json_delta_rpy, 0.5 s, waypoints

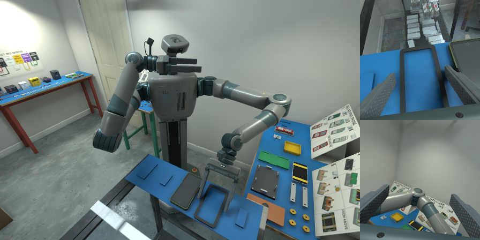R 372 70 481, 12 99 -7, 99 -12 4, 128. L 717 66 23, 53 -45 -72, -65 -76 0, 103. Base. Camera 1091 -116 688, -83 12 -55, 16 99 -2

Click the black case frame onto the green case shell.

{"right": {"position": {"x": 0.1, "y": 0.2, "z": -0.1}, "rotation": {"roll": 0.0, "pitch": -0.1, "yaw": 0.0}}, "left": {"position": {"x": 1.3, "y": -0.4, "z": -1.1}, "rotation": {"roll": 0.0, "pitch": -0.1, "yaw": 0.0}, "grip": 0.62}, "base": {"forward": -0.1, "left": 0.0, "turn_left": 0.0}}
